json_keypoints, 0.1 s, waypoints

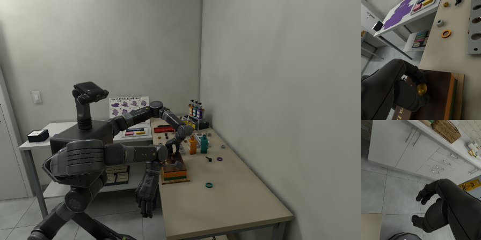R 409 -251 137, 0 0 -100, -18 -98 0, 32, tips 15 24 124, 24 70 126, 7 70 125, -10 40 66, -21 39 59. L 407 300 88, -1 0 -100, 86 -51 0, 21, tips 15 -27 124, 24 -62 125, 7 -63 126, -10 -43 56, -22 -42 51. Base. Camera 602 -853 719, -12 94 -32, 99 13 0
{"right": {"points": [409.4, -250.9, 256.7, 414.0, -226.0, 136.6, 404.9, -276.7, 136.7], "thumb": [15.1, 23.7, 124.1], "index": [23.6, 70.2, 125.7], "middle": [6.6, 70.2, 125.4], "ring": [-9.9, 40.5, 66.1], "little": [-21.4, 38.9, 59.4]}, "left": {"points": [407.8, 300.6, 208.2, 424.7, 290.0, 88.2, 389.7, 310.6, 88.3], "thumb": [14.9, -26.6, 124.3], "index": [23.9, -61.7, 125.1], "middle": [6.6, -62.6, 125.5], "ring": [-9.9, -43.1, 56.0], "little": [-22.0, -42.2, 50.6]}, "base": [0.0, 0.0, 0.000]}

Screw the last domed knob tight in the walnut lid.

{"right": {"points": [409.7, -251.3, 256.4, 414.4, -226.3, 136.3, 405.5, -277.3, 136.4], "thumb": [15.1, 22.8, 124.8], "index": [23.8, 71.0, 126.3], "middle": [6.6, 69.8, 124.7], "ring": [-9.9, 40.5, 66.2], "little": [-20.9, 38.9, 58.9]}, "left": {"points": [408.0, 300.3, 207.8, 418.7, 293.4, 87.8, 396.2, 306.2, 87.9], "thumb": [14.5, -32.3, 123.1], "index": [23.4, -58.8, 124.3], "middle": [6.3, -57.4, 123.1], "ring": [-10.1, -42.9, 55.9], "little": [-21.5, -41.8, 50.9]}, "base": [0.5, 0.1, 0.000]}
